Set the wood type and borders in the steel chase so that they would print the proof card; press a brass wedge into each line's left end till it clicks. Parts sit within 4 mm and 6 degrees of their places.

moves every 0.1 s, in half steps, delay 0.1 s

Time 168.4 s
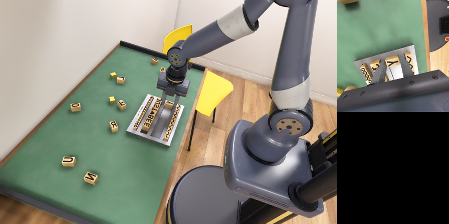C547 R520652395500600500595500470036e566527372

R501482498
R498464499
R487448497500498500500
R472444496502494501500
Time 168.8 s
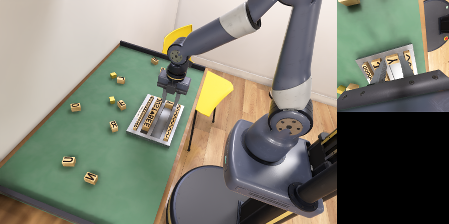C547 R520649394500600500595500469036e569525370

R442462493502486501500
R415484489504480501510
R393498484504478501500
R380498482506474502500
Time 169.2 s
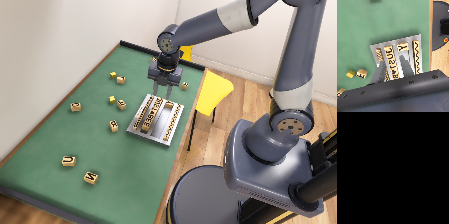C547 R508640393499600502598501478042e567526368

R377500482506472502500
R375500481506472502500
R377500482504474501500
R374500482504474501500
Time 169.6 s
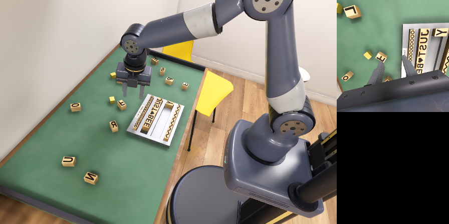C547 R481640389498600506600502498046e551535367

R376508483506474502500
R377518482507472501500
R386524484507474501500
R394526486506478502500
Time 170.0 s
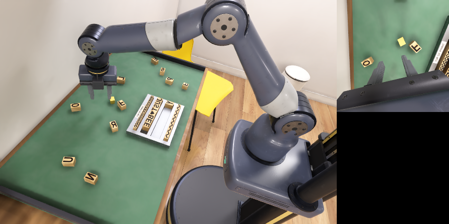C547 R453642385497599510598501519046e533553365

R417524488504482501500
R444522494503488502500
R471512498502494501500
hold
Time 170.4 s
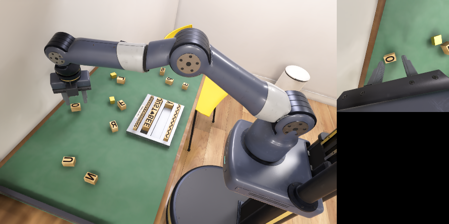C547 R435648382496599513595500532046e520575364

hold
R502498501500500503500
hold
hold
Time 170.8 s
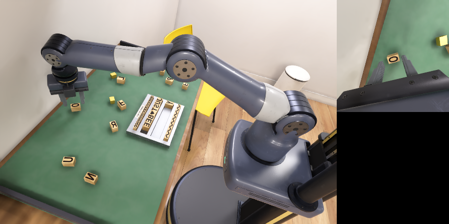C547 R434648382496599513595500533046e519577363

hold
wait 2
R504496501
hold
hold
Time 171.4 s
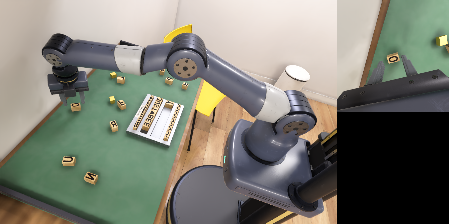C547 R434648382495599513595500533046e520577363

hold
R504514501492500497500
R504528501487500494500
R503528502490500497500
